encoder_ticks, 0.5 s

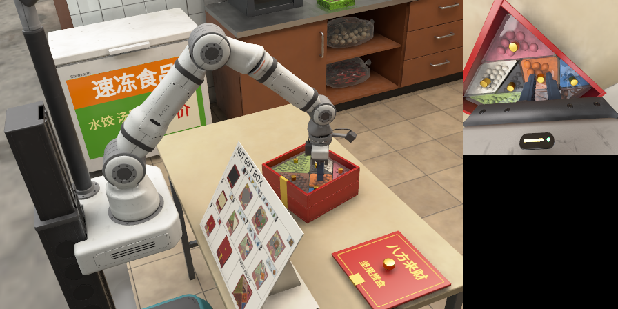R joints 10 38 97 0 46 21, 618 -96 104, 0 0 -100, -51 -86 0, 19. Torso joints 494. Base. Camera 42 -1162 983, 23 81 -55, 94 -33 -9
2159,2475,3148,2045,2566,2287,19,494,0,0,2048

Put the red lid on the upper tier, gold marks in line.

2248,2461,3070,2045,2655,2227,19,494,0,0,2048
